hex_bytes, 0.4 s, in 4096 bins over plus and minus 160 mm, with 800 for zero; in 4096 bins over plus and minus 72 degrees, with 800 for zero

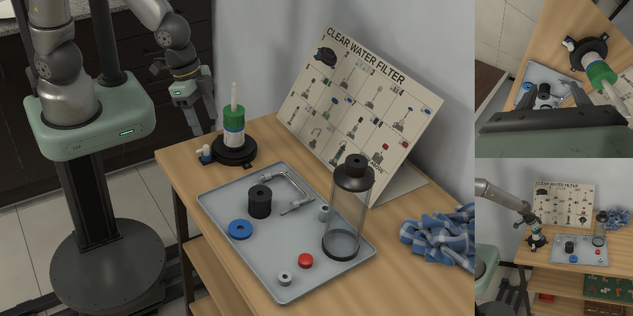R -76 737 985, 29 94 -18, 43 4 90, 66. Base. Camera 906, 0 65 76, 100 0 0

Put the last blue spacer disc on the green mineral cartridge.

63E48CA927588476C265B800800800
